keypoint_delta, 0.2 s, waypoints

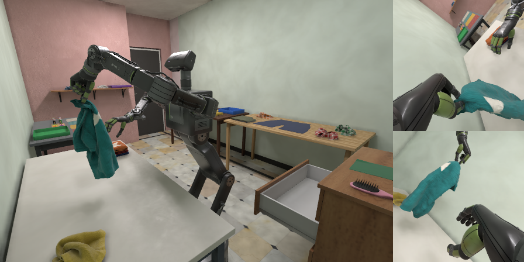R -514 317 1122, -33 75 -58, -34 -66 -67, 59, tips 15 10 124, 21 84 125, 4 84 125, -12 85 122, -28 87 109. L -500 88 839, -27 94 -20, 75 8 -65, 0, tips 15 -37 124, 17 -52 126, 6 -45 62, -10 -43 56, -22 -42 51. Base. Camera 1370, -1 27 96, 100 2 0

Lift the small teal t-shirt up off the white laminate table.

R499500502497498498496496500t500500500i500500500m500500500r500500500l500500500 L497490502498499500498499500t505462480i508539476m500500500r500500499l501501501 B500501500
